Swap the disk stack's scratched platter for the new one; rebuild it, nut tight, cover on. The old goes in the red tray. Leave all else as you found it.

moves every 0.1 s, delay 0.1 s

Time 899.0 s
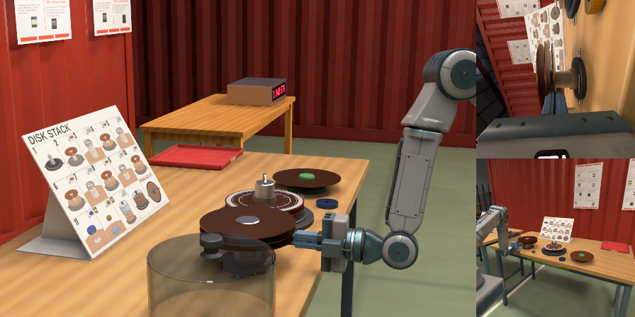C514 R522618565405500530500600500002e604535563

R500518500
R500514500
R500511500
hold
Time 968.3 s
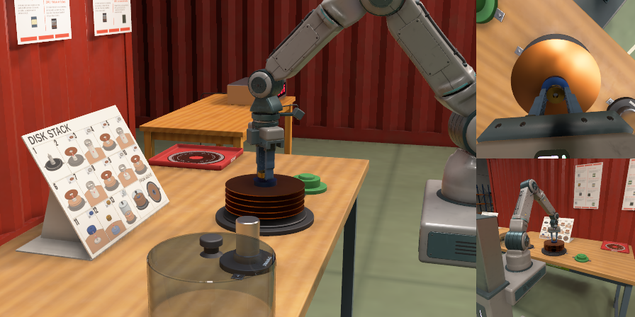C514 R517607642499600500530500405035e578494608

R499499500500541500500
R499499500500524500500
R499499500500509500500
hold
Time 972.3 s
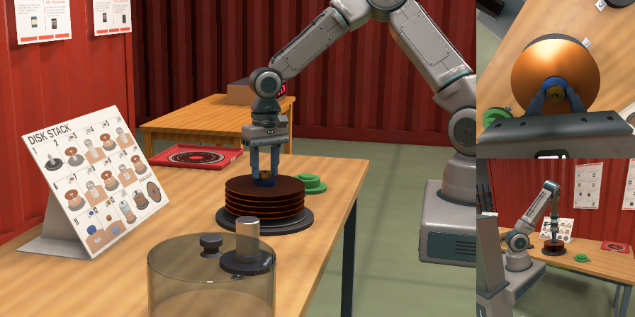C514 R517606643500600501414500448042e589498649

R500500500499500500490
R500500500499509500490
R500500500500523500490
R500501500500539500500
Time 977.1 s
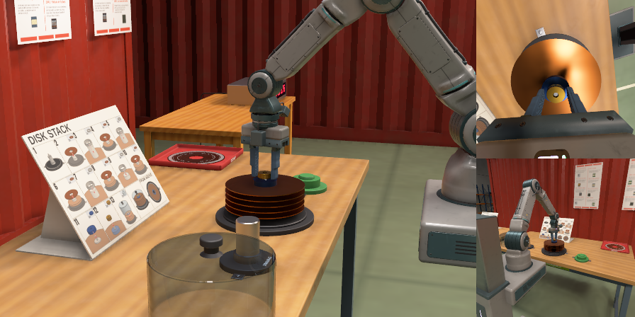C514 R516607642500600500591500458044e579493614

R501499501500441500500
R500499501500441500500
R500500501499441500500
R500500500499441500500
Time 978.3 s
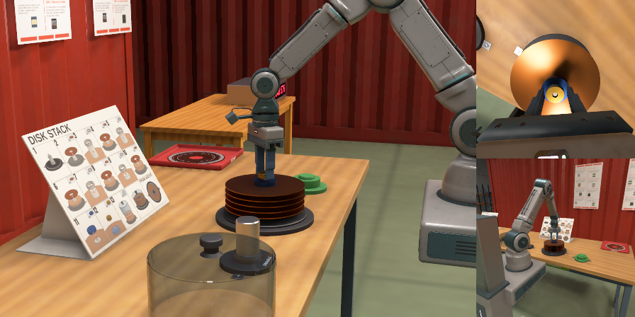C514 R517607643500600500451500587044e585494635

R500500500500441500500
R500500500500441500500
R500501500500441500500
R500501500500441500500
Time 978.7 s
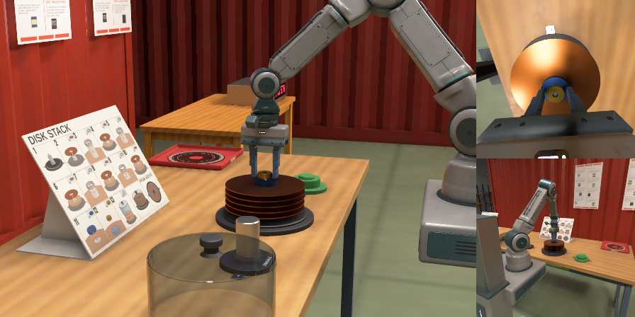C514 R517607643500600500402500522044e587495642

R500500500500445500500
R501500500499453500500
R500500500499468501460
R500500500500485500460
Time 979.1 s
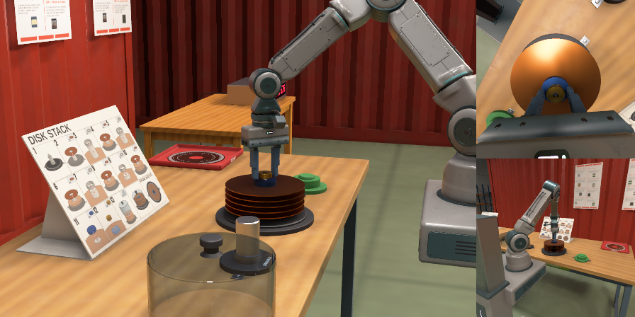C514 R517607643500600500413500451043e588498649

R500500500500496500465
hold
R500500500500508500500
R500500500500523500500
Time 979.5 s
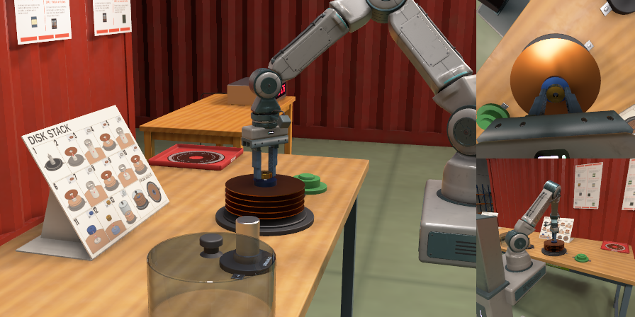C514 R517607643500600500416500445034e589499650

R500500500500539500500
R500500500500550500500
R500500500500556500500
R500500500500559500500
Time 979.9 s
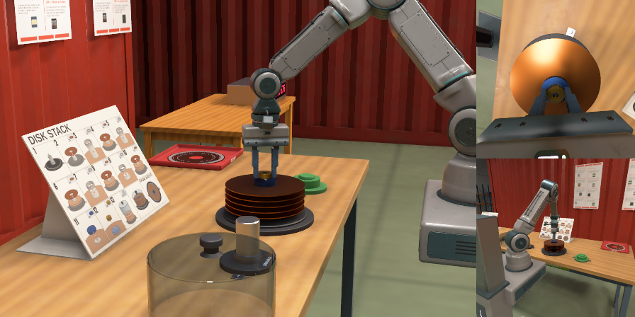C514 R517607643500600500400500500034e588497645

R500500500500559500500e496495484
R500500500500559500500
R500500500500559500500
R500500500500559499500
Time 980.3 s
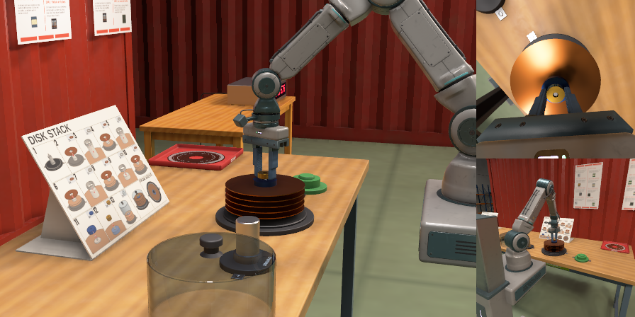C514 R517607642499600500433500574034e586494638

R499500500500559499500
R499500500500559499500
R499500501500559500500
R499500501500559500500
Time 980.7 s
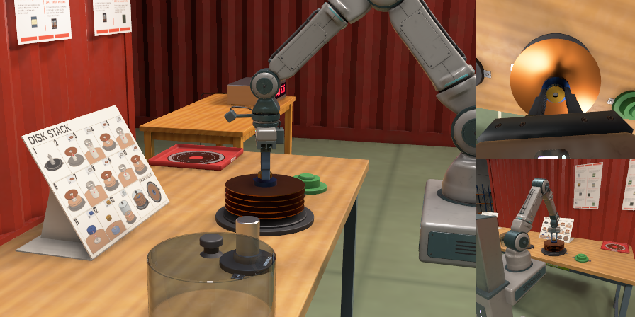C514 R517607642500600500510500599034e584493631

R499500501500559500500
R499500501500559500500
R499500501500560500500
R499500501500560500500
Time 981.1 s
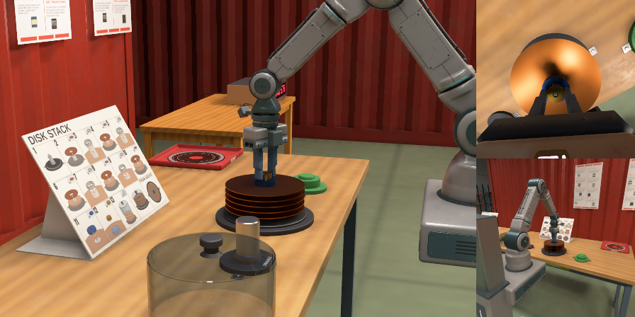C514 R517607642500600500581500559034e582492624

R500500502500559500500
R500500502500559500500
R500500502500559500500e496502487
R500500502500559500500
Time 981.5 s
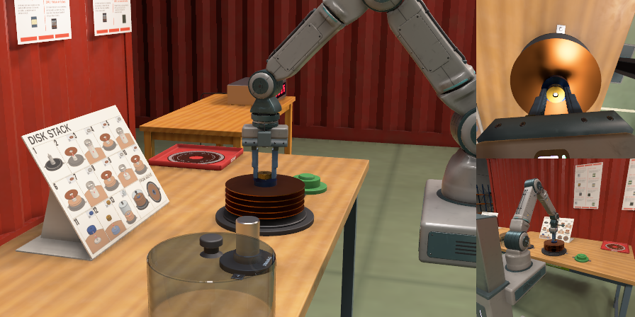C514 R516607642500600500598500479034e580493617

R500500502500559500500
R500500502500559499500
R501500501500559499500
R501500501500559499500
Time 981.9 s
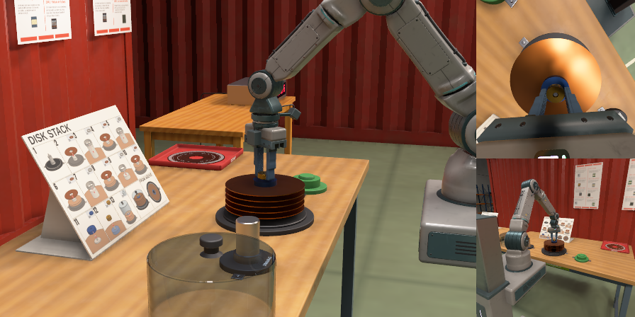C514 R516607642499600500550500413034e578494611

R501500501500555499500
R501500501500547499500
R501500501500533499500
R501500501500516499500
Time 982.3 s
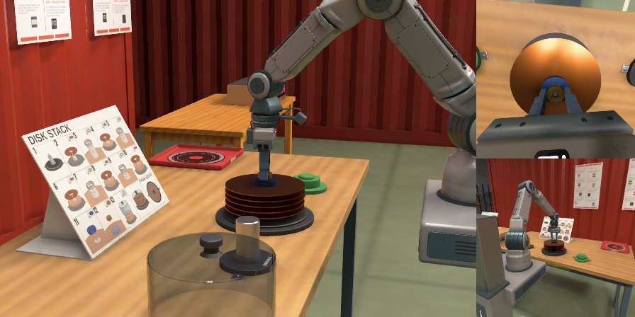C514 R516607642499600500480500402034e576496604

R501500500
hold
hold
R501500500500500500510
hold
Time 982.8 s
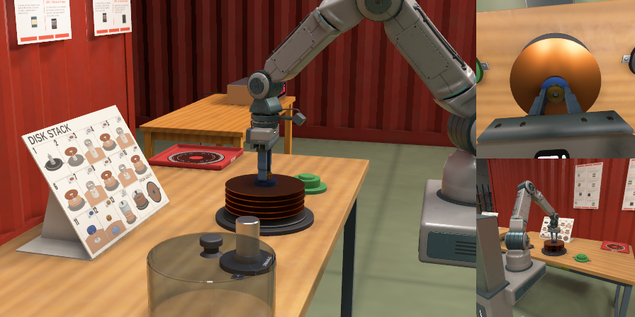C514 R516607642499600500472500404034e576496602

hold
hold
R499500500500491499500
R500500500500477500500
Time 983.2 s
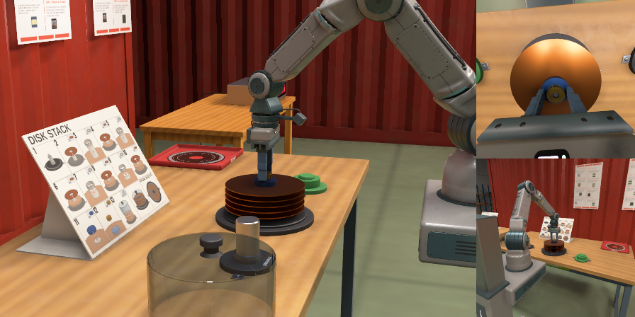C514 R517607642499600500472500404044e576496602

R500500500500462500500
R501499500500450500500
R500499500500443500500
R500500500500441500500
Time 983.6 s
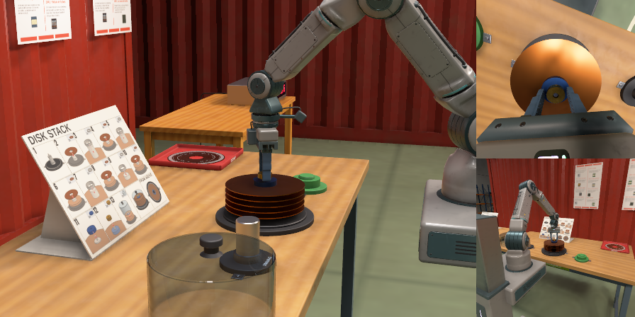C514 R517607642500600500520500402044e577495606

R500500501500441500500
R500500500500441500500
R500500501499441500500
R500500500499441500500
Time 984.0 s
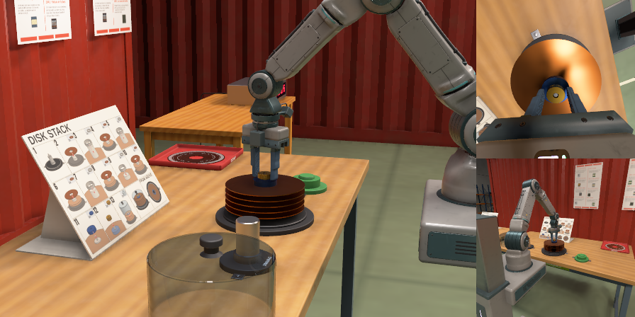C514 R516607642500600500586501449044e579493613

R500499501500441500500
R500499500500441500500
R500500500500441500500
R500500500500442500500e505500520
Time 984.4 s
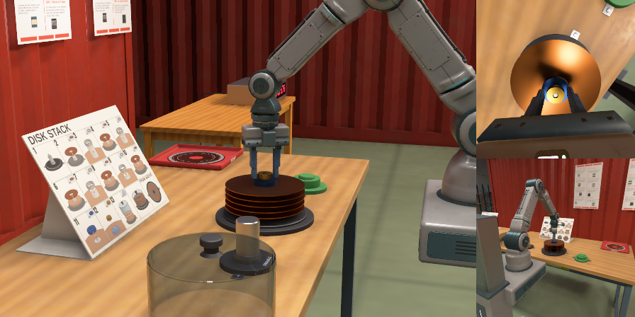C514 R517607642500600500595500530044e581493620

R500500500500442500500
R500500500500441500500
R500500500500441500500
R500500500500441500500
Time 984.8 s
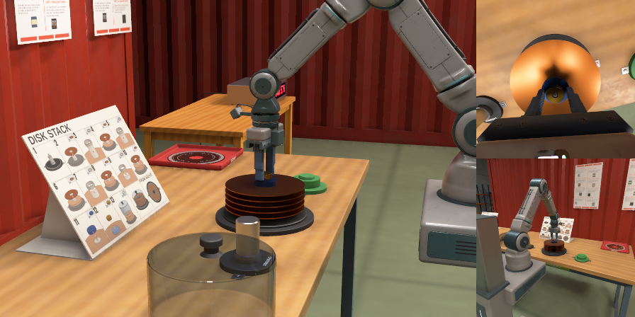C514 R517607643500600500542500591044e583493628

R501500500500441500500
R501500500500441500500
R500500500500441500500
R500500500500441500500
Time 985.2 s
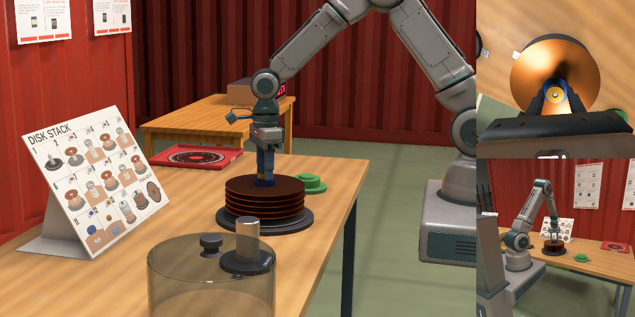C514 R517607643500600500460500592044e585493635

R500500500500441500500
R500500500500441500500
R500501500500441500500
R500501500500441500500
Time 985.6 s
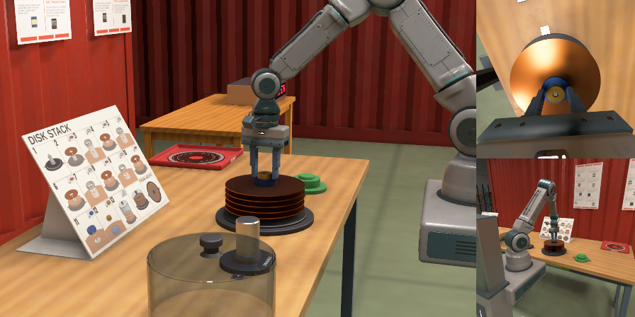C514 R517607642500600500405500532044e587495642

R500500500500446500500
R500500500500453500500
R500499500500467500460
R500500500500484500460
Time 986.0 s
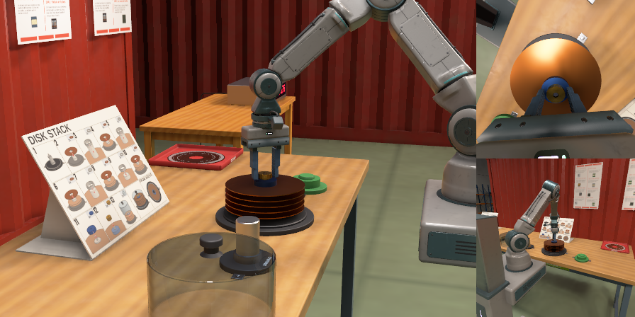C514 R517607643500600500410500457044e588498649

R500500500500496500461
hold
R500500500500509500500
R500500500500523500500
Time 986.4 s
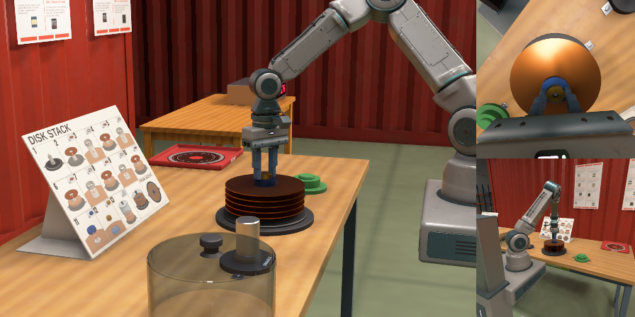C514 R517607643500600500417500444035e589499650

R500500500500539500500
R500500500500550500500
R500500500500556500500
R500500500500559500500
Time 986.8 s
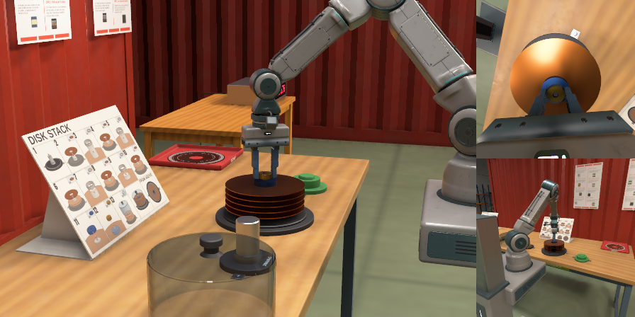C514 R517607643500600500401500490035e587497646

R500500500500559500500
R500500500500559500500
R500500500500559500500
R500500500500559500500e496498486
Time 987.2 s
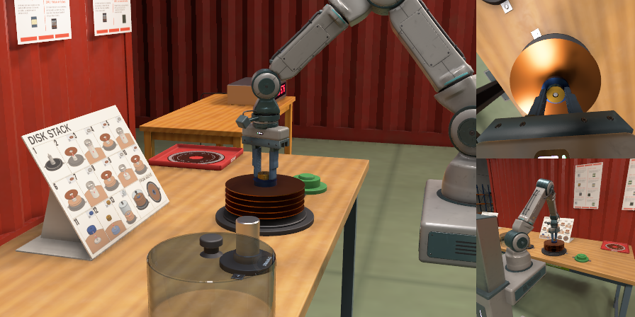C514 R517607642500600500426500567035e586494638

R499500500500559500500
R499500501500559500500
R499500501500559500500
R499500501500559500500
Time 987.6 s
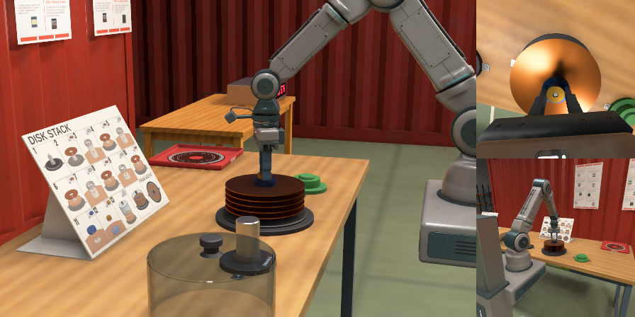C514 R517607642500600500500500600035e584493631

R499500501500559500500
R499500501500560500500
R499500501500560500500
R500500501500559500500
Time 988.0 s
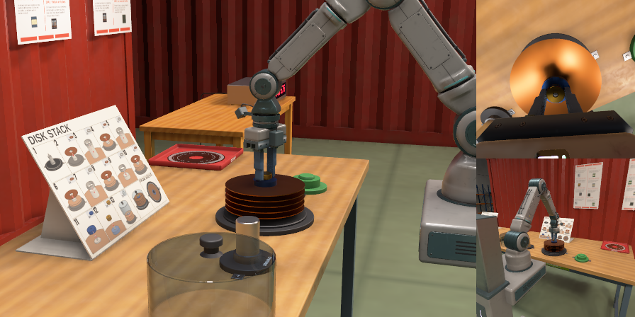C514 R517607642500600500574500567035e582493624

R500500502500559500500
R500500502500559500500
R500500502500559500500
R500500502500559500500
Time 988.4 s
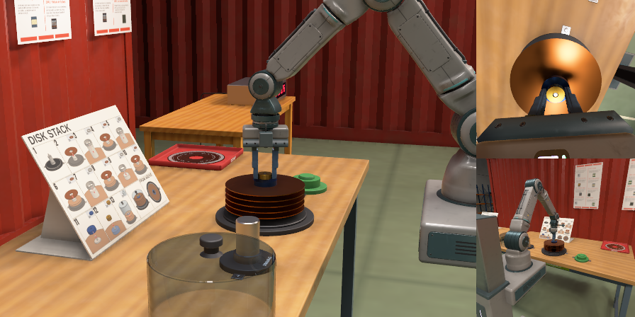C514 R517607642500600500599500489035e580493617

R500500502500559499500
R500500502500559499500
R500500501500559499500
R501500501500559500500
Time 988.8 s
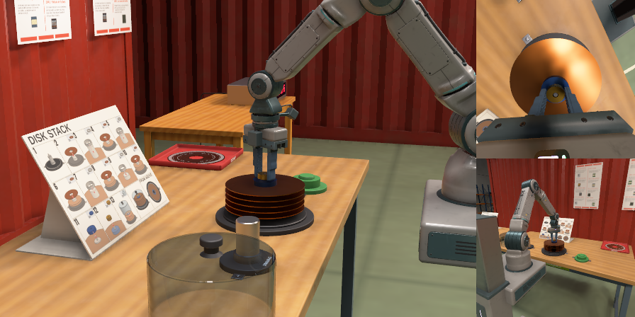C514 R516607642499600500559500419035e578494610

R501500501500555500500e495504487
R501500501500547499500
R501500501500533499500
R501500501500516500500
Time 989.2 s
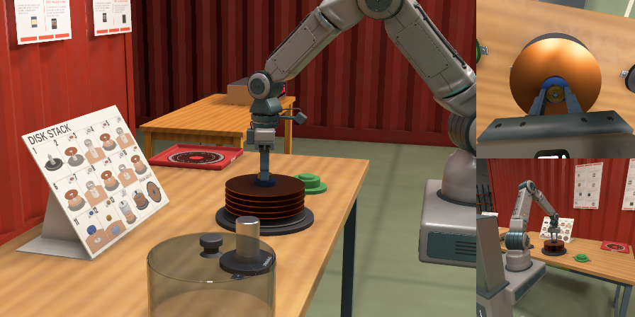C514 R516607642499600500486500401035e576496604

R501500500
hold
hold
R501500500500499500510
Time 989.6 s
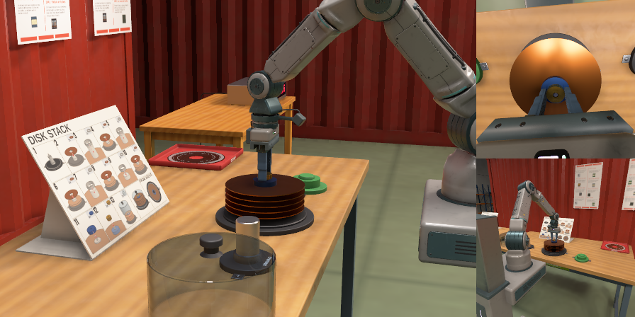C514 R516607642499600500472500404035e576496603

R501500500500500500509
R500500500
hold
R500500500500491500500
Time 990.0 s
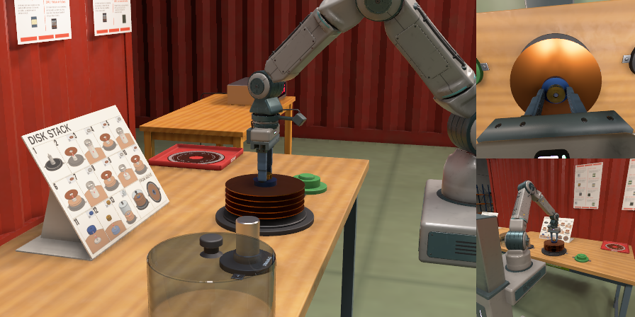C514 R516607642499600500471500404044e576496603

R500500500500477500500
R500500500500462500500
R500500500500450500500
R500500500500443500500
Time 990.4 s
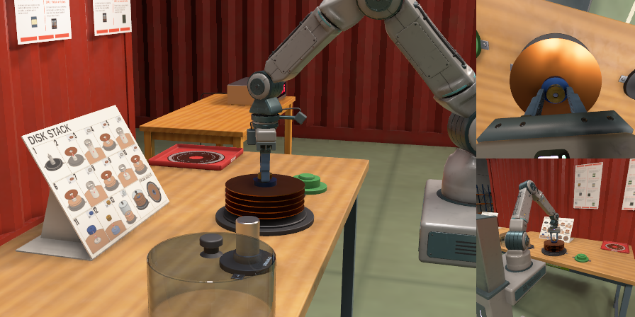C514 R516608642500600500509500400044e576495605

R500500501500441500500
R500499500500441500500
R500499500500441500500
R501500500500441500500
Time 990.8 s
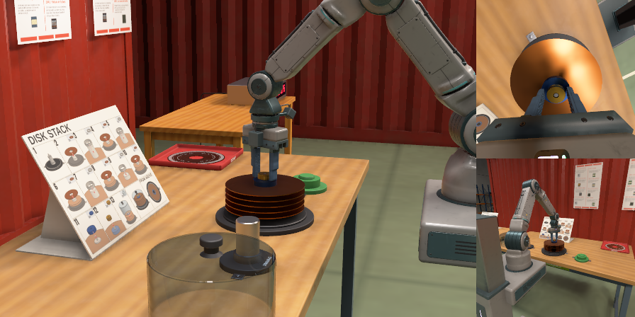C514 R516607642500600500580500440044e579494612

R500500501500441500500
R500500501500441500500
R500500500500441500500
R500500500500441500500
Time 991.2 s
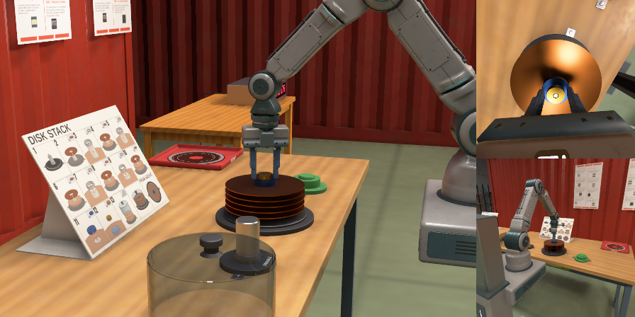C514 R516608642500600500598500520044e581493619

R500500500500441500500
R500499500500441500500
R500500500500441500500
R500500500500441500500
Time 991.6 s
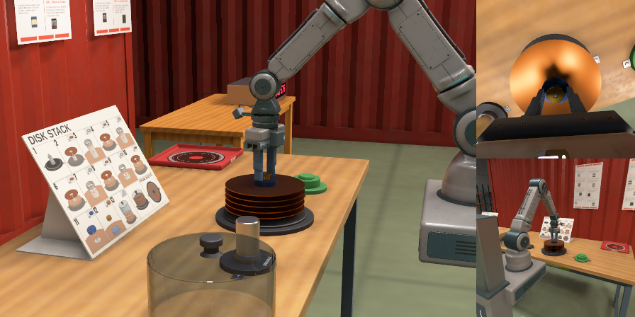C514 R517607642499600500551500586044e583493626

R500500500500441500500
R501500500500441500500
R501500500500441500500
R500500500500441499500e504505521
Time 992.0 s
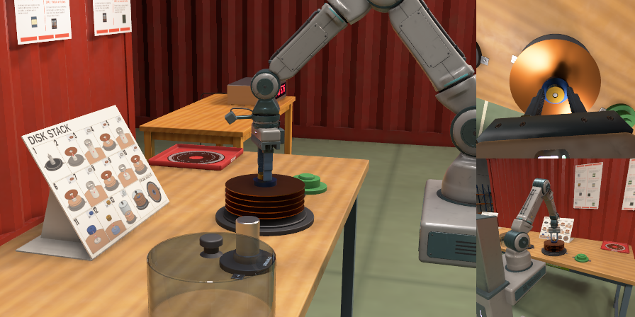C514 R517607642499600500470500595044e584493632

R500500500500441499500
R500500501500441500500
R500500500500441501500
R500501500500441500500
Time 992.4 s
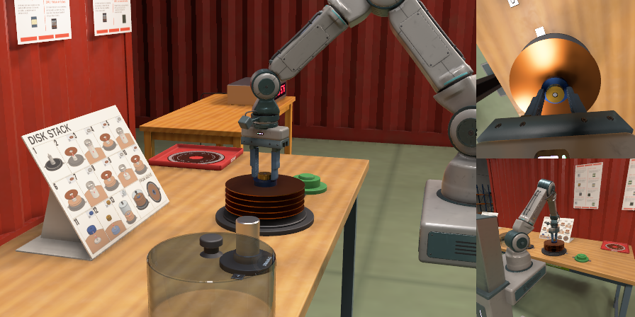C514 R517607643500600500409500541044e586495640

R500500500500442500500
R500500500500446500500
R501500500500453500500
R500500500500467500460
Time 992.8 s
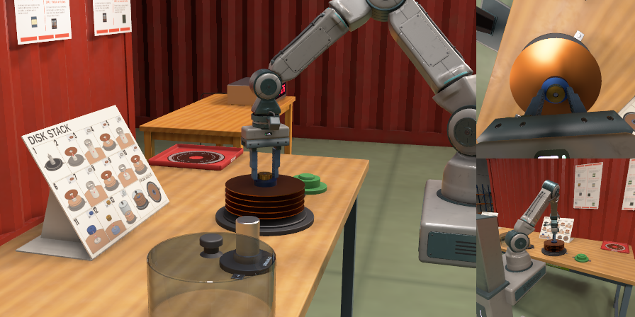C514 R517608643500600500407500464044e588498648

R500500500500484500460
R500500500500496500461
hold
R500500500500509500500
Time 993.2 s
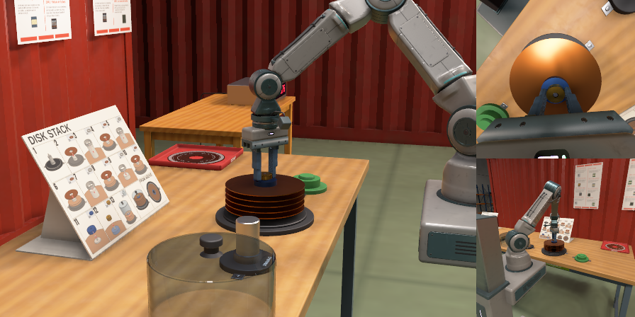C514 R517608643500600500417500444035e589499651

R500500500500523500500
R500500500500539500500
R500500500500550500500
R500500500500557500500
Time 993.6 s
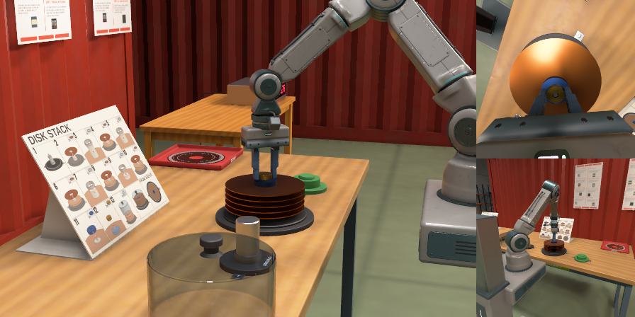C514 R517608643500600500402500480035e588498648

R500500500500559500500
R500500500500559500500
R500500500500559500500
R500500500500559500500
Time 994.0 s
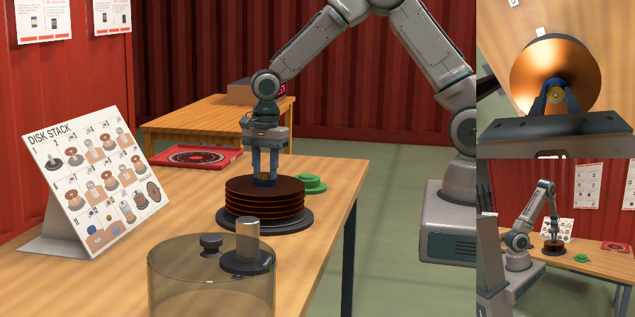C514 R517608642500600500419500559035e586495640

R500499500500559500500
R499499501500559500500
R499499501500559499500
R499499501500559500500
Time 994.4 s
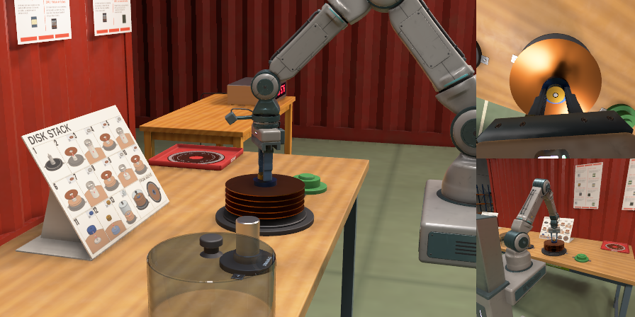C514 R517608642500600500490500599035e584493632

R499499501500559500500e497499487
R499499501500559500500
R499499501500559500500
R499499501500559500500
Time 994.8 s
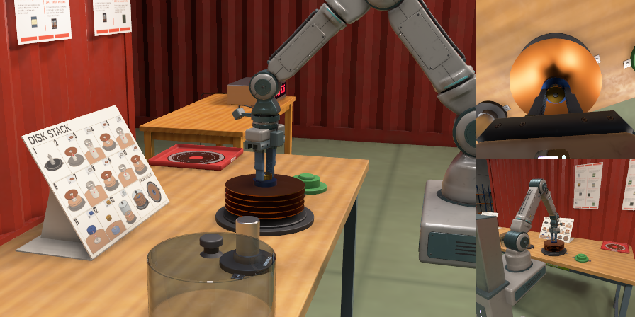C514 R517608642500600500567500574035e583493626

R500499502500560500500
R500499502501560500500
R500499502501559500500
R500499500500559500500
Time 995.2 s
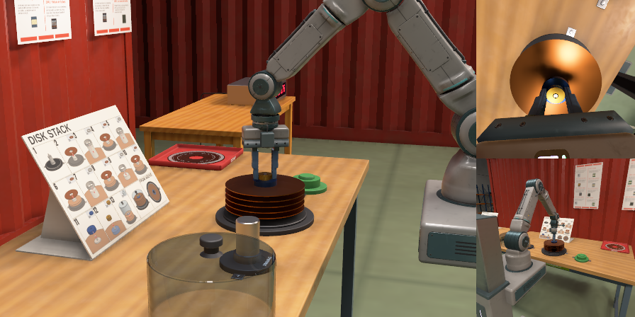C514 R517608642500600500600500500034e581493620

R500499500500560500500
R500499500500560500500
R499499500500560500500
R499499500500559499500
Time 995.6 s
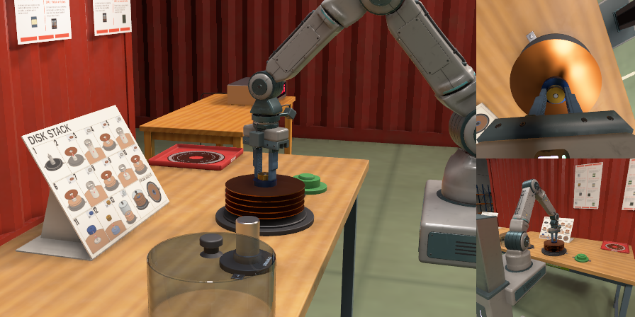C514 R517608642499600500567500426034e579494612

R499499500500559499500
R499499500500556500500
R499499500500548500500
R499499500500534500500
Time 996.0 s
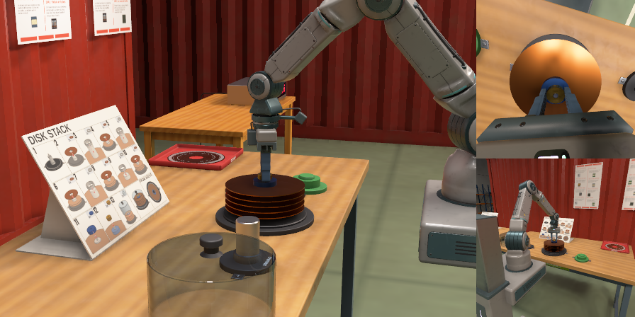C514 R516608642499600500494500400035e576496605

R500499500500518500500
hold
hold
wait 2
R501500500500501500513
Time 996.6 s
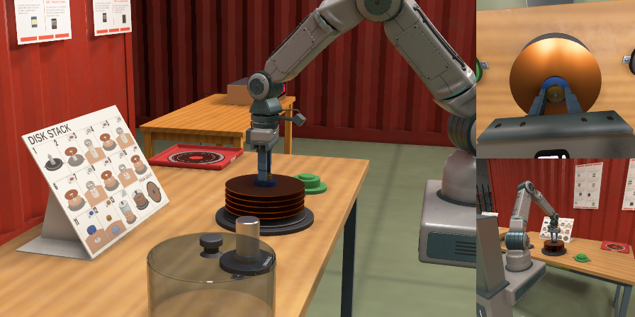C514 R516608642499600500473500404035e575496602

hold
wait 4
R500500501
hold
R500500501
